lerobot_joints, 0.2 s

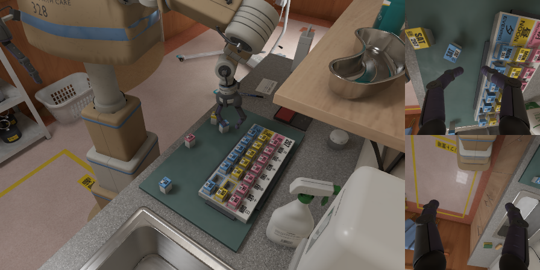R joints 116 -6 -89 100 -84 25 107, 283 -12 1274, 0 0 -100, 0 100 0, 126, tips 0 -74 146, 0 74 147. L joints 81 69 146 126 52 -37 -12, -34 511 996, 1 15 -99, 8 99 15, 34, tips 0 25 146, 0 -25 146. Torso joints 742. Base. Camera 671 660 1640, -67 -25 -70, -35 94 1
{"right_j1.pos": 116.1, "right_j2.pos": -5.7, "right_j3.pos": -88.8, "right_j4.pos": 100.0, "right_j5.pos": -83.6, "right_j6.pos": 25.3, "right_j7.pos": 107.4, "right_grip.pos": 100, "right_thumb_x.pos": 0.0, "right_thumb_y.pos": -74.4, "right_thumb_z.pos": 146.1, "right_index_x.pos": 0.0, "right_index_y.pos": 73.6, "right_index_z.pos": 146.7, "left_j1.pos": 80.6, "left_j2.pos": 69.4, "left_j3.pos": 146.4, "left_j4.pos": 125.7, "left_j5.pos": 52.0, "left_j6.pos": -37.0, "left_j7.pos": -12.2, "left_grip.pos": 27, "left_thumb_x.pos": 0.0, "left_thumb_y.pos": 25.2, "left_thumb_z.pos": 146.1, "left_index_x.pos": 0.0, "left_index_y.pos": -25.1, "left_index_z.pos": 146.3, "t1.pos": 741.7, "forward.pos": 0.0, "left.pos": 0.0, "turn_left.pos": 0.0}

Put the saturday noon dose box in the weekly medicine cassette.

{"right_j1.pos": 116.2, "right_j2.pos": -5.7, "right_j3.pos": -88.8, "right_j4.pos": 99.9, "right_j5.pos": -83.6, "right_j6.pos": 25.3, "right_j7.pos": 107.3, "right_grip.pos": 100, "right_thumb_x.pos": 0.0, "right_thumb_y.pos": -74.4, "right_thumb_z.pos": 146.1, "right_index_x.pos": 0.0, "right_index_y.pos": 73.6, "right_index_z.pos": 146.7, "left_j1.pos": 89.4, "left_j2.pos": 86.3, "left_j3.pos": 146.7, "left_j4.pos": 129.3, "left_j5.pos": 45.4, "left_j6.pos": -39.2, "left_j7.pos": -26.2, "left_grip.pos": 27, "left_thumb_x.pos": 0.0, "left_thumb_y.pos": 25.3, "left_thumb_z.pos": 146.1, "left_index_x.pos": 0.0, "left_index_y.pos": -24.5, "left_index_z.pos": 146.2, "t1.pos": 741.2, "forward.pos": 0.0, "left.pos": 0.0, "turn_left.pos": 0.0}
